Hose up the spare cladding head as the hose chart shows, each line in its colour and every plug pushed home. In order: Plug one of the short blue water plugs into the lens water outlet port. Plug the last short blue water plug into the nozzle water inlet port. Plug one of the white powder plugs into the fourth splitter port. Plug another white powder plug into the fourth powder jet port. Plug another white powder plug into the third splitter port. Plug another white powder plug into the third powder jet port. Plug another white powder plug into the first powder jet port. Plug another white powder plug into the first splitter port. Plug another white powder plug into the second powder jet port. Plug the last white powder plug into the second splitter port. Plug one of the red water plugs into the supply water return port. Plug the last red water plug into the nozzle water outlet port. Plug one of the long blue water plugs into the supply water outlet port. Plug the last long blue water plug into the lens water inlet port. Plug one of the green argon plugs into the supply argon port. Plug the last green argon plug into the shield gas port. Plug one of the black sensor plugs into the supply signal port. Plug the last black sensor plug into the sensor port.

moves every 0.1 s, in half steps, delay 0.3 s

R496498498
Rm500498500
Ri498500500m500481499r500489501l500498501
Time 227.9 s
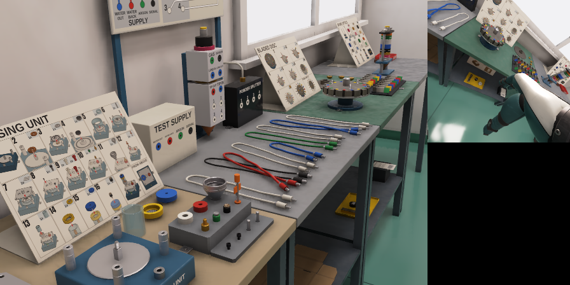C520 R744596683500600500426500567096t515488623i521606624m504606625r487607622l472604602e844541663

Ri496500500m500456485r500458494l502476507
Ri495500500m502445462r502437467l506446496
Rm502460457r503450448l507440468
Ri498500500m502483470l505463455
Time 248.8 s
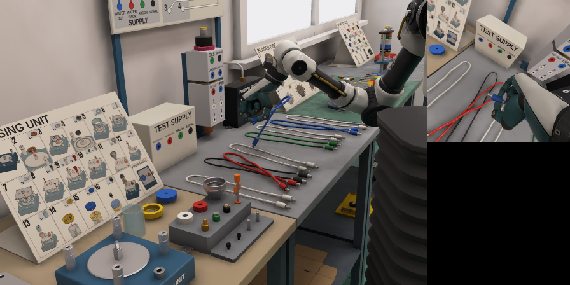C520 R527602575501597475413513548003t518534606i518558608m506546562r490544556l478543550e618594580

hold
hold
hold
hold
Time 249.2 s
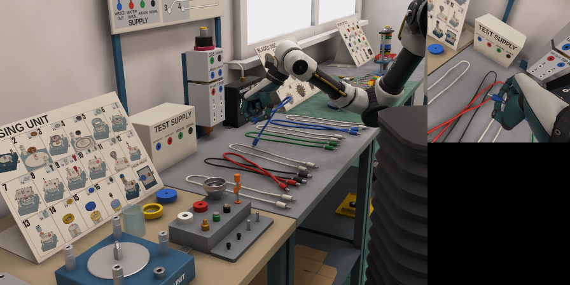C520 R528603576501597474413513548003t518534606i518558608m506546562r490544556l478543550e618594579

R497490517503514501500
R493484536507530500500
R491478552510544501500
R492474563512554504500t501510495i502489493m500499501l501499501
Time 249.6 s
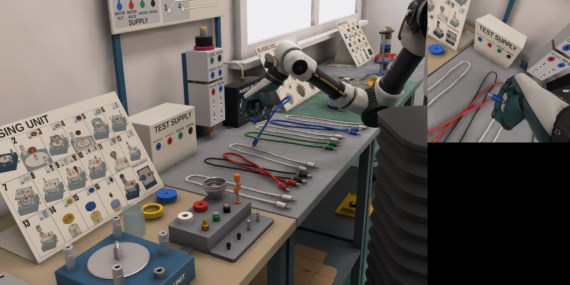C520 R527602576500597475414513549003t518534606i518558608m506546562r490544556l478543550e618594579

R491470569513560506500t501513493i503487491
R494470569513560506500t502515492i504485490
R495470568513560508500t502517490i504483488
R497468567514562510500t502519489i504481487
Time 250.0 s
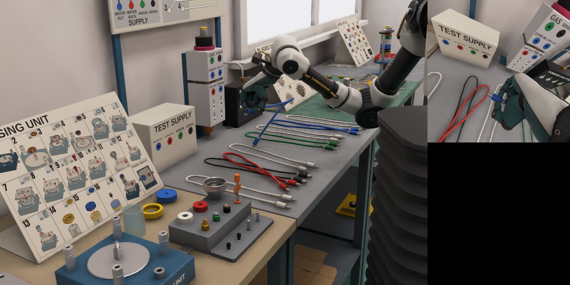C520 R525598589491598483437507577002t518534606i518558607m506545563r490544556l478542551e613594577

R499466566516562509500t503521487i505480485
R501466562516560509500
R501464562519562511500
R502462561521560510500
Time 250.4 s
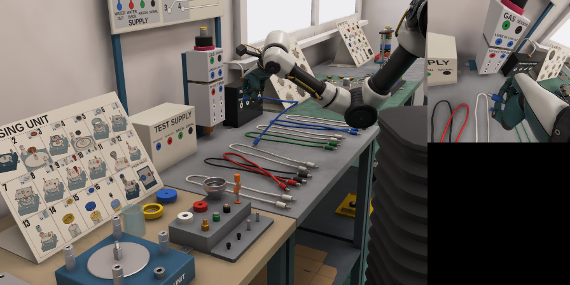C520 R523592605480598498477497597002t518535605i519557607m506545563r490544556l478542551e605593574

R500462560521560510500
R497462560520558508500
R488468551513548506500
R482476538507534503500
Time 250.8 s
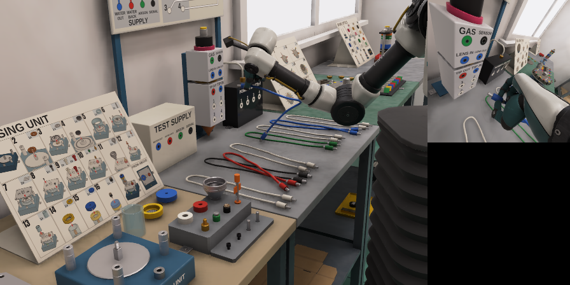C520 R523585620477595521522484596001t518535605i518558607m506545563r490544556l478542551e595589571

R479484526504518499500t502518490i504481487
R478492514t502521488i505479485
R489496505t502519489i505481486
R497496499t501515492i503484489m500501499r500500499l500501499
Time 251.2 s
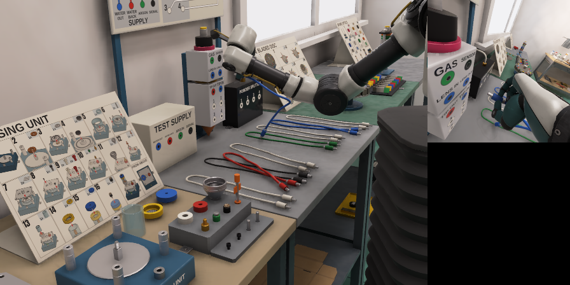C520 R520579631483592535552478583001t519535605i518558607m506545563r490544556l478542551e582581570

Rt501510495i503488492m500501498r500500498
Rt500508497i502490494r500500499
Rm500499500
Rm500500501l500499501
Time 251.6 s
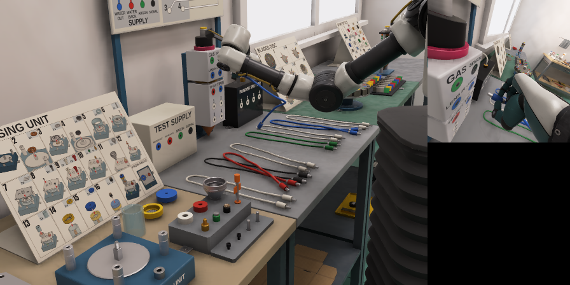C520 R517579633484592536552477582002t518535605i519558607m506545562r490544555l478542550e579578570

R503496498
R505494497
hold
hold
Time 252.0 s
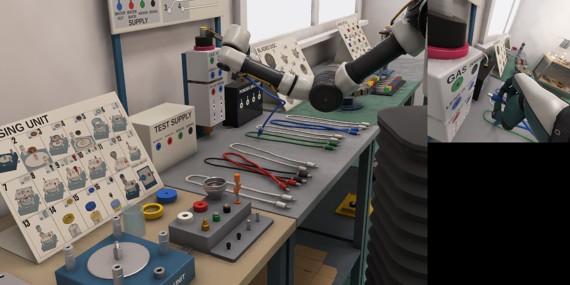C520 R517579633484592536552477582003t518534606i518558607m506545562r490544555l478542550e579578570

R502496499
hold
hold
hold
